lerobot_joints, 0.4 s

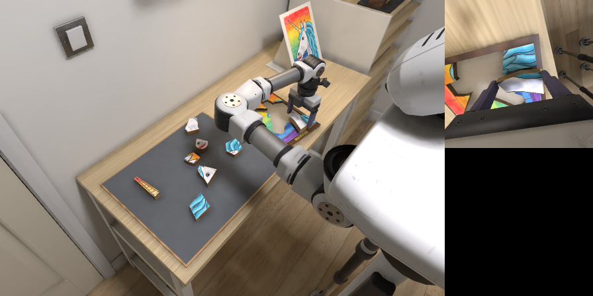R joints -1 94 90 104 86 89 -5, 553 -384 56, 0 1 -100, -99 15 0, 91. Torso joints 529. Base. Camera 188 458 842, 45 -49 -74, -74 -67 0
{"j1.pos": -1.3, "j2.pos": 93.8, "j3.pos": 90.0, "j4.pos": 104.4, "j5.pos": 86.3, "j6.pos": 89.4, "j7.pos": -4.7, "grip.pos": 82, "t1.pos": 529.5, "forward.pos": 0.0, "left.pos": 0.0, "turn_left.pos": 0.0}

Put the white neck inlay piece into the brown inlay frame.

{"j1.pos": -1.3, "j2.pos": 93.5, "j3.pos": 90.0, "j4.pos": 104.0, "j5.pos": 86.4, "j6.pos": 89.1, "j7.pos": -4.2, "grip.pos": 73, "t1.pos": 529.5, "forward.pos": -0.1, "left.pos": -0.1, "turn_left.pos": 0.0}
